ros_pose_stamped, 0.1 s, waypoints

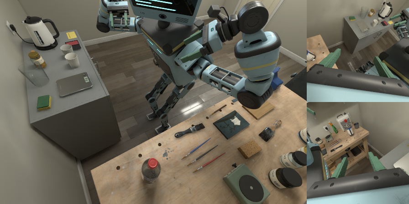R 340 -92 378, 33 80 -51, 91 -42 -7, 62. L 237 335 455, 51 -53 -68, -67 -74 7, 100. Camera 601 672 755, -35 -49 -80, -86 50 7
right_pose: {position: {x: 0.3401, y: -0.0924, z: 0.3780}, orientation: {x: -0.740, y: -0.454, z: -0.400, w: 0.293}}
right_gripper: {position: 0.0623}
left_pose: {position: {x: 0.2367, y: 0.3353, z: 0.4552}, orientation: {x: 0.859, y: -0.319, z: 0.362, w: 0.173}}
left_gripper: {position: 0.1000}

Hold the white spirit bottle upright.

right_pose: {position: {x: 0.3457, y: -0.0864, z: 0.3757}, orientation: {x: -0.784, y: -0.409, z: -0.377, w: 0.278}}
left_pose: {position: {x: 0.2440, y: 0.3858, z: 0.4393}, orientation: {x: 0.882, y: -0.326, z: 0.300, w: 0.160}}
